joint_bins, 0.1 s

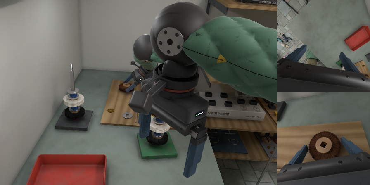R joints 89 47 121 91 -46 -83 55, 244 -1046 40, 62 -33 -71, -48 -88 0, 110. L joints 106 12 -89 78 104 -97 67, 825 -124 475, 0 0 -100, 0 -100 0, 110. Torso joints 719. Base. Camera 1091 112 777, -56 -68 -48, -79 61 6

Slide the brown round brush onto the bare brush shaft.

128 128 128 128 128 128 128 162 128 128 128 128 128 128 128 255 128 128 128 128
